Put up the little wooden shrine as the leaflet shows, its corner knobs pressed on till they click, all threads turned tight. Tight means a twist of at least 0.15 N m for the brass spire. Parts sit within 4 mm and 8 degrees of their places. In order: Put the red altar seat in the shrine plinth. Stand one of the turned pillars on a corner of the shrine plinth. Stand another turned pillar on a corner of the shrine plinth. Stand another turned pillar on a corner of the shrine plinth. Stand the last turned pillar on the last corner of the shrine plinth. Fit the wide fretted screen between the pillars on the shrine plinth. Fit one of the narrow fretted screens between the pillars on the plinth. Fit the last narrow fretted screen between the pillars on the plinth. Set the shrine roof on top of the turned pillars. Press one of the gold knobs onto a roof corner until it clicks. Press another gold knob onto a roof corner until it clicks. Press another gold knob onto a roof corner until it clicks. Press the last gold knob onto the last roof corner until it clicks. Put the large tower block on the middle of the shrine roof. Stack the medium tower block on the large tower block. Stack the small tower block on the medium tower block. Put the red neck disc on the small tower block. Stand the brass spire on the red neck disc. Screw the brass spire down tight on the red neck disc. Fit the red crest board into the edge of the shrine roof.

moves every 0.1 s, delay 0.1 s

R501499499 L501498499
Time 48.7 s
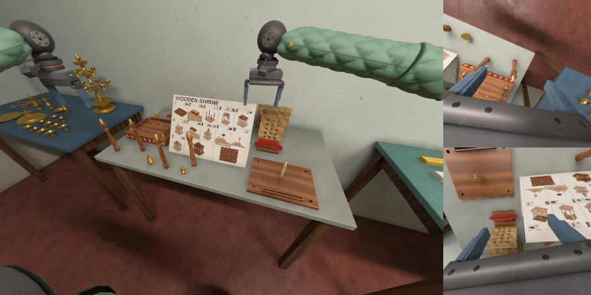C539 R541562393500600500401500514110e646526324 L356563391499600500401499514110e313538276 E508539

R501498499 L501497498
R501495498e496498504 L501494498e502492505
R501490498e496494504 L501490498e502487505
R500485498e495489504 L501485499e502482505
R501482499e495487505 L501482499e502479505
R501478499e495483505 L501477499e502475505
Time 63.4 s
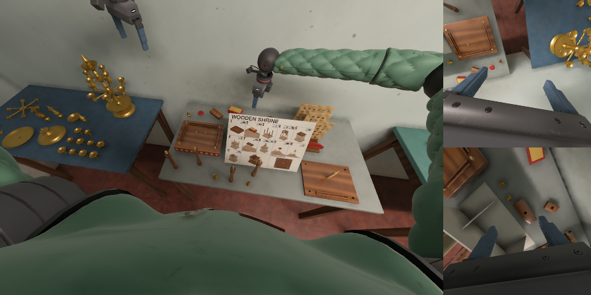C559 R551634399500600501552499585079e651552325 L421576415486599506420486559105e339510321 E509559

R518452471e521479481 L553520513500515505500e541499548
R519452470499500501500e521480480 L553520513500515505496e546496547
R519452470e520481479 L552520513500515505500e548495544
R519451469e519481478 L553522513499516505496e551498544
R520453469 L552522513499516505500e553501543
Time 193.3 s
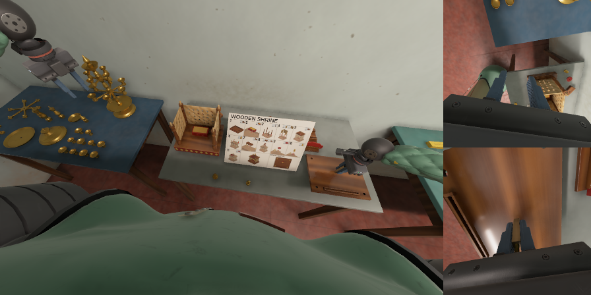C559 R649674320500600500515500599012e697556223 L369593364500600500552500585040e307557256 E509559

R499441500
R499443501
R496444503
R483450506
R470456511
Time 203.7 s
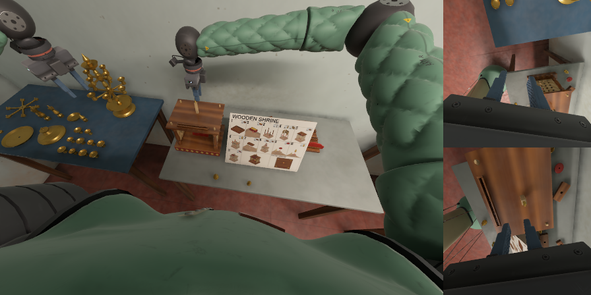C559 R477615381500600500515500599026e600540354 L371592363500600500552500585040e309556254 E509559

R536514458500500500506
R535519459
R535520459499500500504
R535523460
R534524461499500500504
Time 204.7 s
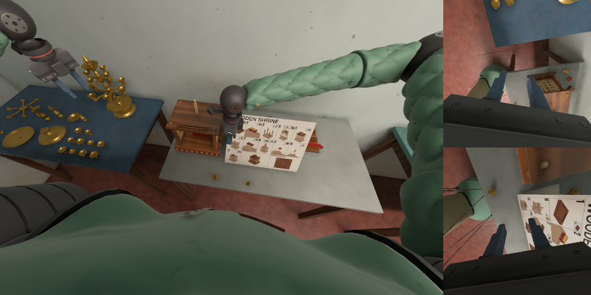C559 R512638340500600500515500599043e634551339 L371593364500600500552500585040e308556254 E509559

R531534465500500500503e521522483
R530536466e520522483
R528537467
R526539469
R525542472
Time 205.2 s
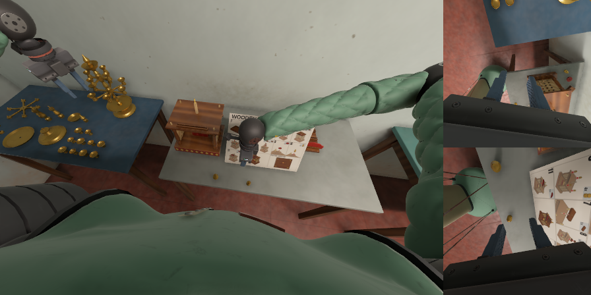C559 R528656323500600500515500599046e647562329 L370593364500600500552500585040e308556255 E509559

R522545476e511528484
R519547479e507528486
R512545485e502527491
R507540491e498525494
R503528495e496517498
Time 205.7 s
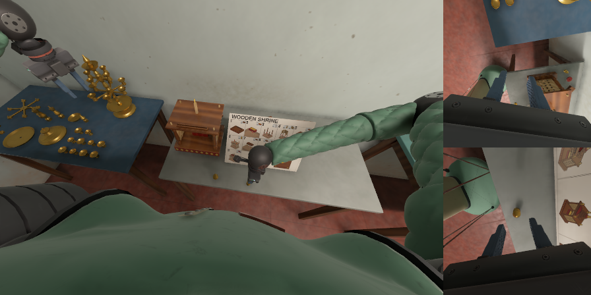C559 R537680312500600500515500599046e653578321 L370593364500600500552500585040e308556255 E509559

R502516498
R501508499
hold
hold
hold
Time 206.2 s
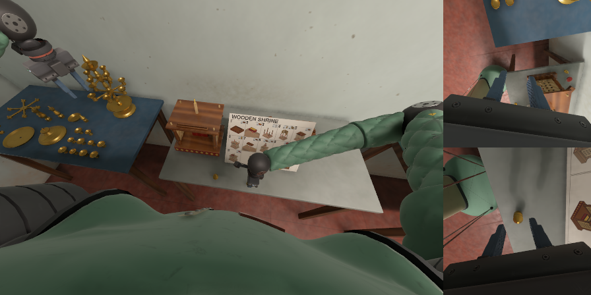C559 R538690311500600500515500599046e653583319 L370593364500600500552500585040e308556255 E509559

R501505499
R501512500
R501521500
R501526500
R501522500e493511502
R501513499500500500500
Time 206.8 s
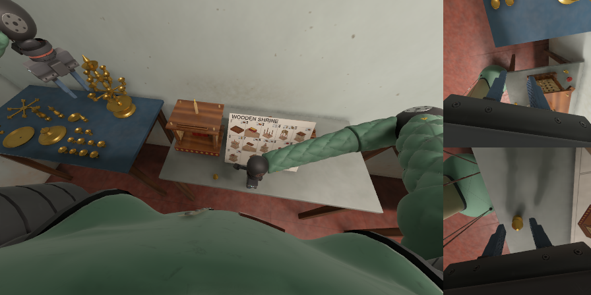C559 R539698311500600500515500599046e652588318 L370593364500600500552500585040e308556255 E509559

R500505499
hold
R501499499
R501499499500500500460
R501499499500500500460
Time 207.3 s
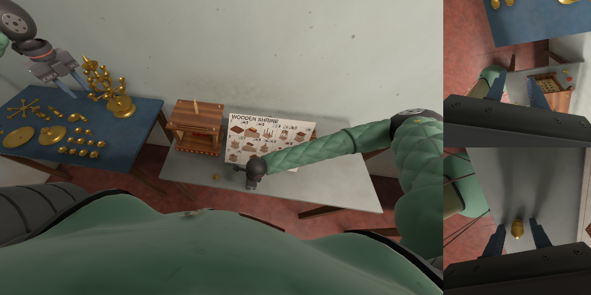C559 R539702311500600500515500599046e651590319 L370593364500600500552500585040e308556255 E509559

R501499499500500500460
R501499499500500500477
hold
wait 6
R501493499
R500484500
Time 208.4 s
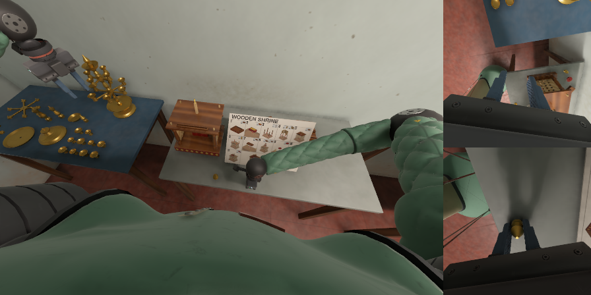C559 R539702311500600499515501599022e651590319 L370593364500600500552500585040e308556255 E509559

R498470502
R496458504e501475509
R492451509e497469514
R487449513e493469517
R483452517e489472518
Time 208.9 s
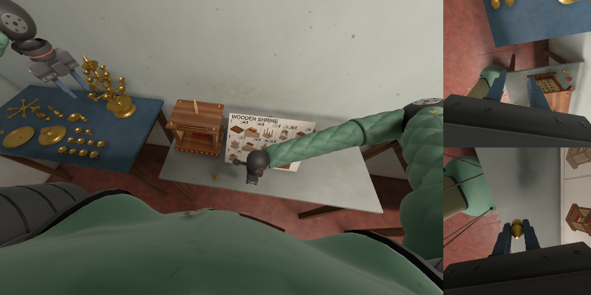C559 R536683314500600500515500599022e651577323 L370593364500600500552500585040e308556255 E509559

R482453520e486471519
R480456522e483471520
R478458524e481473520
R476459527e479475520
R474460528e477477520
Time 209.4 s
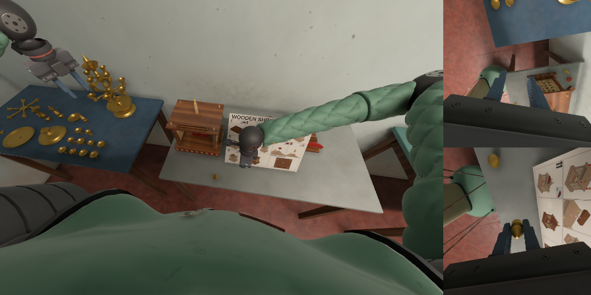C559 R525659326500600499516501599022e643563333 L370593364500600500552500585040e308556255 E509559

R474463528e475479519
R472463530e474479519
R471466531e471480519
R471469532
R470472534
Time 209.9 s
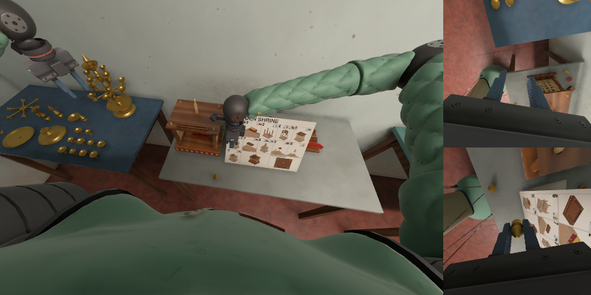C559 R510641342501600499515501599022e630551342 L370593364500600500552500585040e308556254 E509559

R470477534
R470484533
R472492531500500500500
R480506522
R489516512
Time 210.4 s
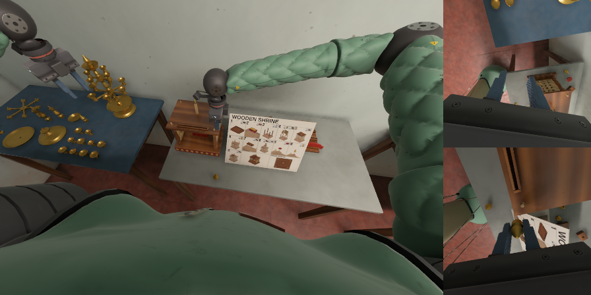C559 R495633360501600498515501599022e616550349 L371593364500600500552500585040e308556254 E509559

R496518504e489511505
R500513500 Le501501507
R502506499
hold
hold
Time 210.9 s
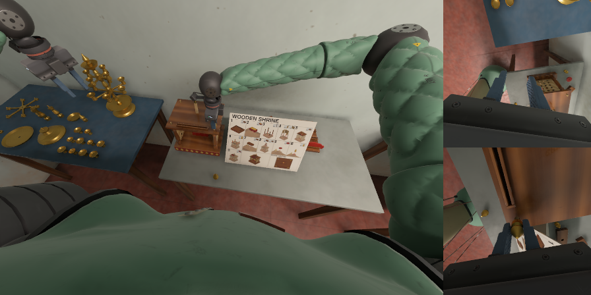C559 R493639362501600499516501599022e614551349 L371593363500600500552500585040e308557254 E509559

R500499499
hold
hold
hold
hold
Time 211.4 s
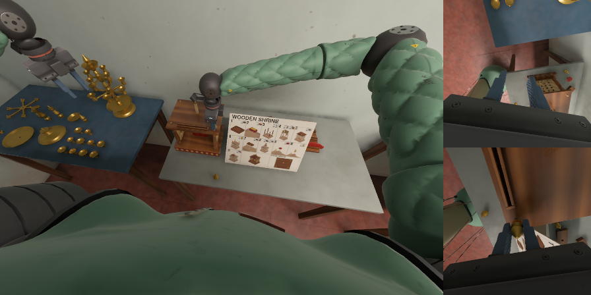C559 R493640362501600499516501599022e614551349 L371593363500600500552500585040e308557254 E509559

hold
R501500499
R500501499
R499502498
R500503498
R501504498
R501504499
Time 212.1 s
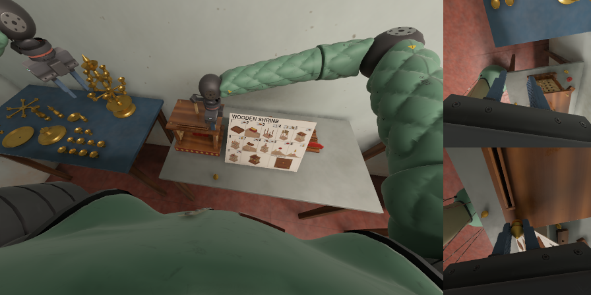C559 R492641362501600499516501599022e614552350 L371593363500600500552500585040e308557254 E509559

R501504499
R501505499
R501505498
R501505498
R501504499
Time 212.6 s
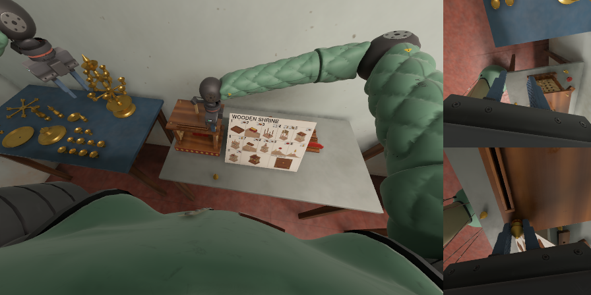C559 R492644362501600499516501599022e613554350 L371593363500600500552500585040e308557254 E509559

R501507499
R501509498
R501511498
R501511499
R501511499
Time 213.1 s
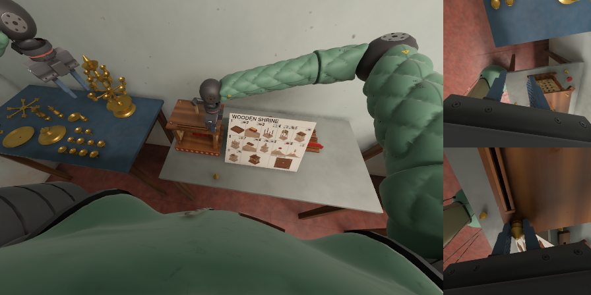C559 R492646363501600499516501599023e613555350 L371593364500600500552500585040e308557255 E509559

R501499499
hold
hold
R501498498
hold
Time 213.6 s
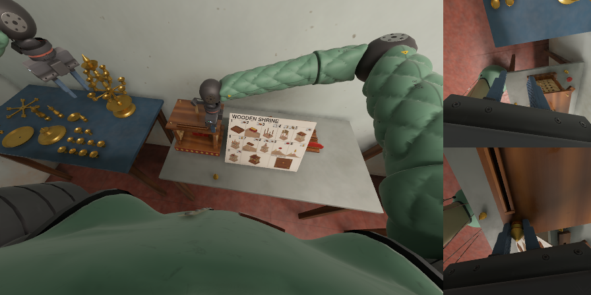C559 R492646362501600499516501599022e613555350 L371593364500600500552500585040e308556254 E509559

hold
hold
R501498498500500500514
hold
hold
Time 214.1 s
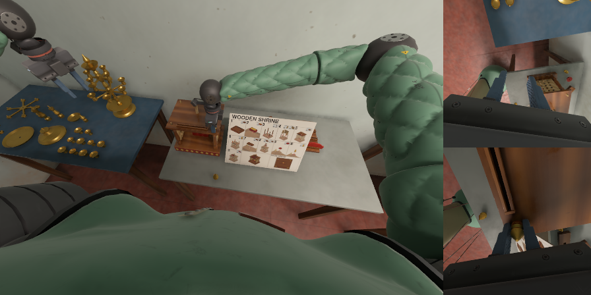C559 R492646362501600499516501599022e613555350 L371593363500600500552500585040e308557254 E509559

hold
hold
hold
R501491499
R501482499
R501470499
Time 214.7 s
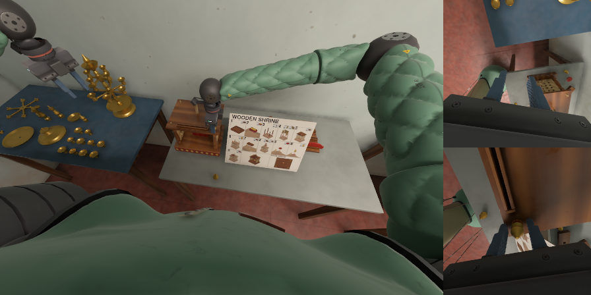C559 R492644362501600499516501599036e613555350 L371593363500600500552500585040e308557254 E509559

R502461500500503500500
R508461508498510500500
R517467517496519500500
R526479528495528500500e515494493
R533491535494534499504e517500492
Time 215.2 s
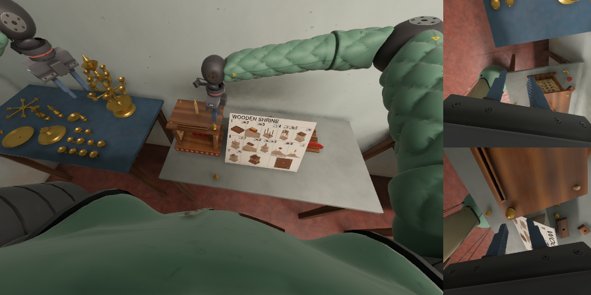C559 R499626369500600495540505592036e620545347 L371593364500600500552500585040e309557255 E509559

R536503539493536498500e515506493
R535511540493536497508
R533520537494535496500
R531527534494534496500
R529532531494532495500
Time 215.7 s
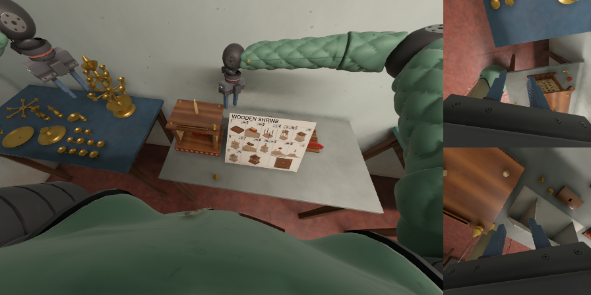C559 R514632388498599484584510553044e626549343 L371593363500600500552500585040e308557254 E509559

R525538527494529495500
R521543522495526495500
R517547518496524495500
R514551513496522495500e484529505
R510552509496519495500e480530506
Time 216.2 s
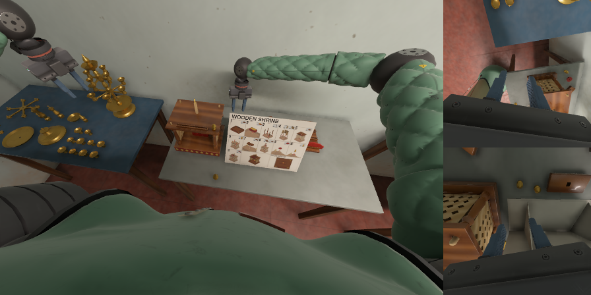C559 R525655401496597474600505505044e626561343 L370593363500600500552500585040e308557254 E509559

R506554504497515496500e479534505
R503553501499511497500e479535504
R502549499e482531502
R501540499500502500500
R500528498500500500500
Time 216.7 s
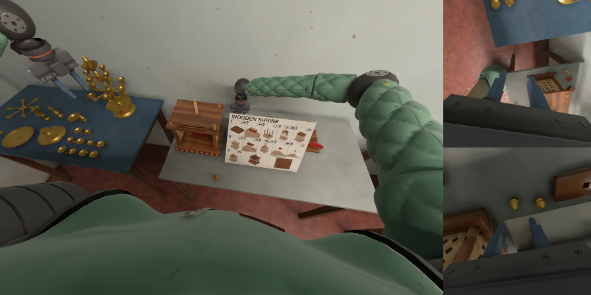C559 R527685402496595470599500484044e618578344 L371593363500600500552500585040e308557254 E509559

R501515499
R501506499
hold
hold
hold
hold
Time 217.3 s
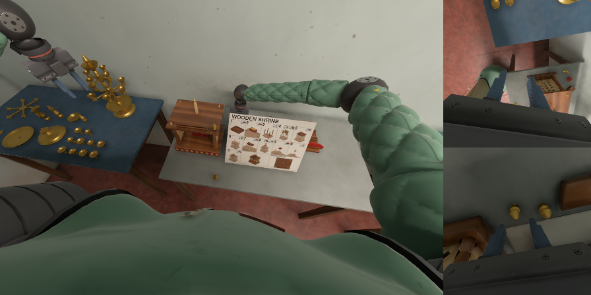C559 R528689403496596471599499484044e617581344 L371593363500600500552500585040e308557254 E509559

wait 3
R500504499
R500511500
R500520500
R500524500
R500521499
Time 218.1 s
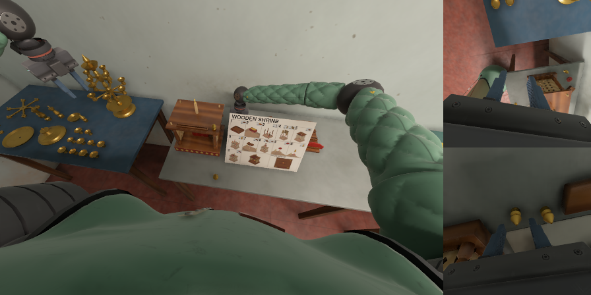C559 R527694403496596471599499484044e615584344 L371593363500600500552500585040e308557254 E509559

R501513499
R501505499
hold
hold
R501499499500500501460
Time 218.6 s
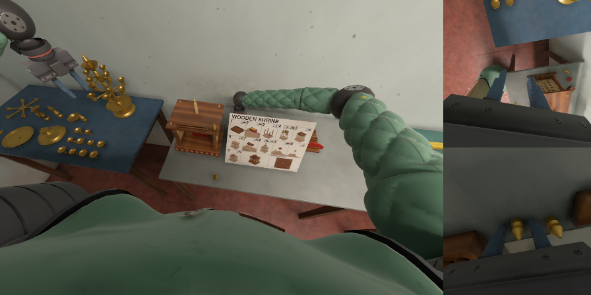C559 R527701403496596471599499484044e613588343 L371593363500600500552500585040e308557254 E509559

R501499499500500501460
R501499499500500500460
R501498499501500500476
hold
R501498499500500500500
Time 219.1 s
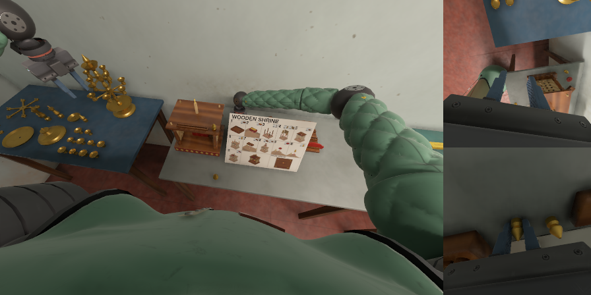C559 R527701403495596471599500484022e613588343 L371593363500600500552500585040e308557254 E509559

hold
hold
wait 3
R501491499
R501480499
R501464499
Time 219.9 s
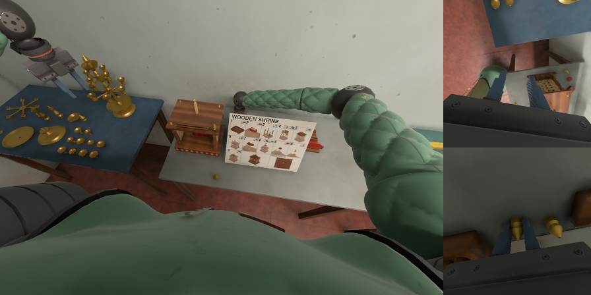C559 R527700403495596471599500484022e613588343 L371593363500600500552500585040e308557254 E509559

R501451499
R500442499
R500440498e507468504
R496441498500504500500
R489440499500507500500
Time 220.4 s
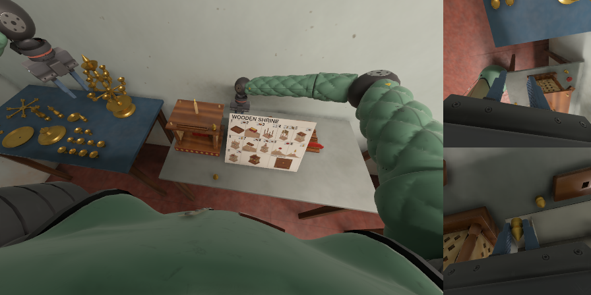C559 R527673403495596472599500484022e622570344 L371593363500600500552500585040e308557254 E509559

R481443497500510500500
R475446496500511500500
R468450496500513500500
R463453496499514500500
R461460496499514500500
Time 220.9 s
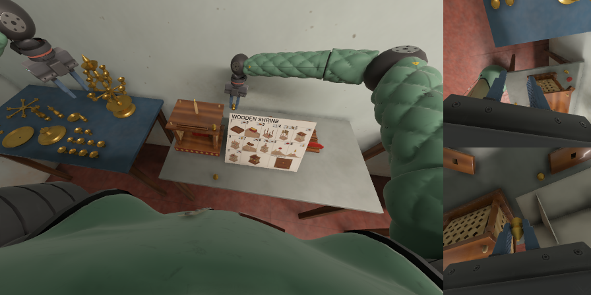C559 R516647402491596473594500467022e621559346 L370593363500600500552500585040e308557254 E509559

R463470495500512501500
R470484496500510501500e477495510
R480499497500507500500
R492509498500504500500
R498510499
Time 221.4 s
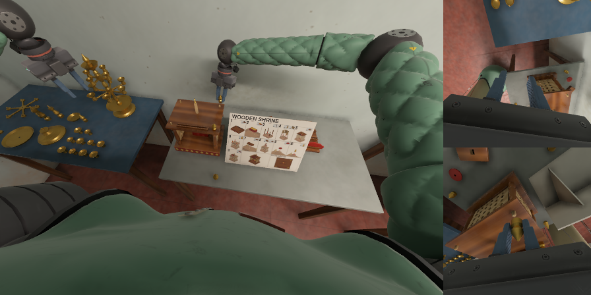C559 R499636401486596475585499448022e613554350 L371592363500600500552500585040e309557254 E509559

R501507499
R501502498
hold
hold
hold
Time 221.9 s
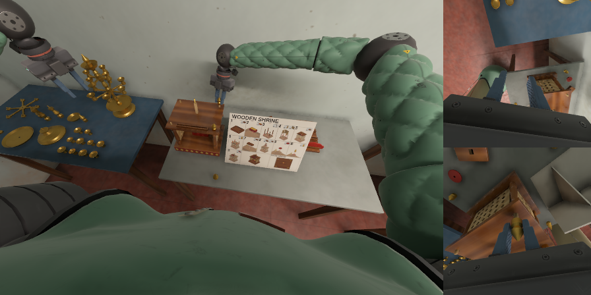C559 R498638401485596475585500448022e612555350 L371592363500600500552500585040e308557254 E509559

R501500499
R501501499
R501502498
R501503498
R501504498
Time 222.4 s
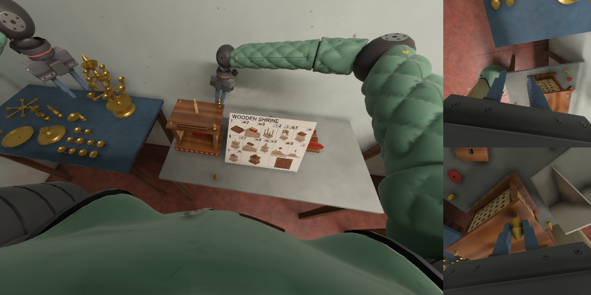C559 R498639401485596475585500448022e612555350 L371592363500600500552500585040e308557254 E509559

R501504499
R501504499
R501504499
R501504499
R501503499
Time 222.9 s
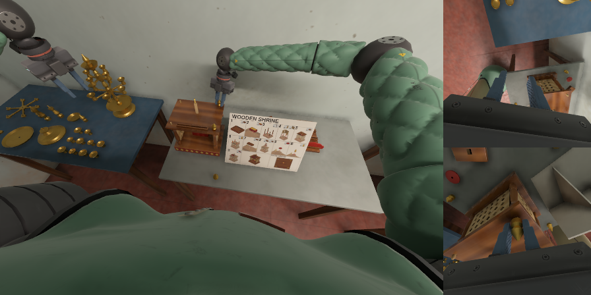C559 R498642401485596475585500448022e612557350 L371592363500600500552500585040e308557254 E509559

R501503499
R501504498
R501506498
R501508498 L501499499
R501511498
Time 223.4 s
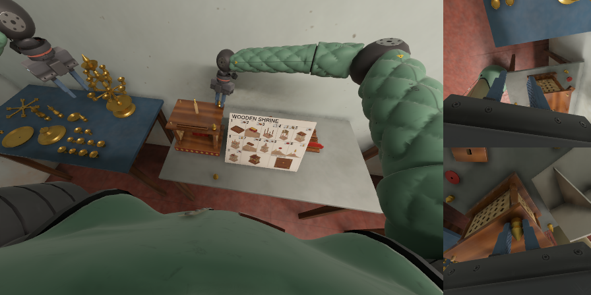C559 R498644401485596475585500448022e612558350 L371592363500600500552500585040e308557255 E509559

R501512499
R501513498
R501511498
R501499498
hold
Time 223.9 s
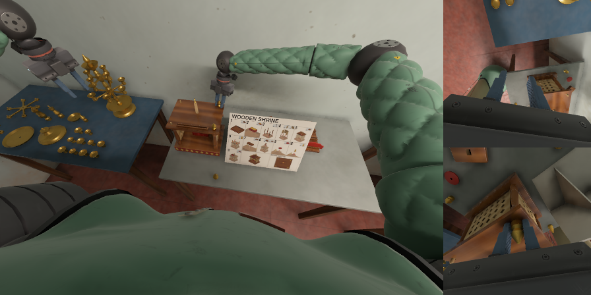C559 R498645402485596475585500448022e611559351 L371593364500600500552500585040e308557255 E509559

hold
hold
hold
L501498497
hold
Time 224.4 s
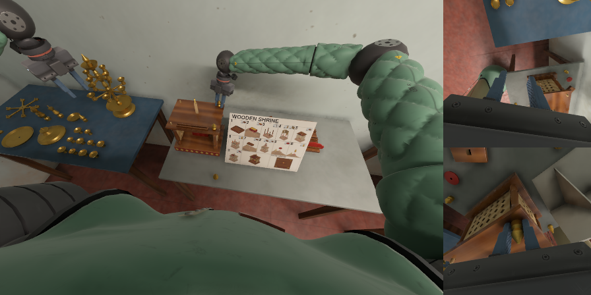C559 R498645401485596475585500448022e611559350 L371593363500600500552500585040e308557254 E509559

hold
R501499498500500500514
hold
hold
hold
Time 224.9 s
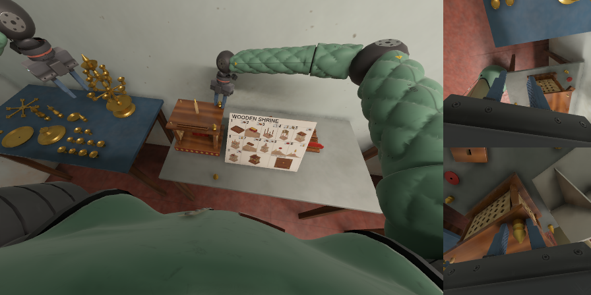C559 R498645401485596476585500448036e612559350 L371593363500600500552500585040e308557254 E509559

hold
hold
R501492499 L507501504
R501483499 L513504511
R501468499 L523510522
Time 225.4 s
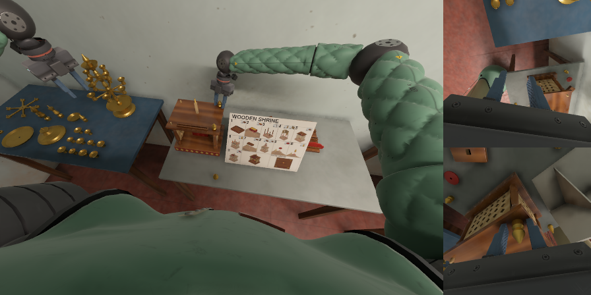C559 R498643401485596475585500448036e612557350 L372593365500600500552500585040e309555257 E509559

R503458498 L531515530500500499500
R510451495501500499500 L537518536499500499500
R519452490502500499500 L539519537499500499500
R528453486503500498500 L540520538500500499500
R534457482504500498500 L540521537500500499500e520481560
